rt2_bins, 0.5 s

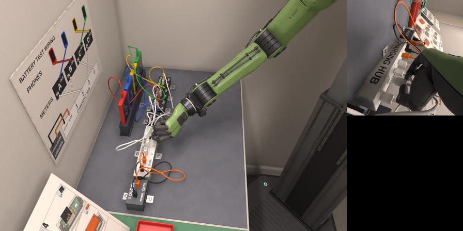R 486 -399 71, 67 -62 -40, 68 73 1, 4, tips 20 33 107, 19 59 108, 7 45 62, -10 43 55. Base. Camera 807 157 824, -41 -55 -73, -80 60 0

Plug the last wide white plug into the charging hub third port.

0 133 124 125 126 127 126 255 128 128 128 128 128 128 128 128 128 128 128 128 128 128 128
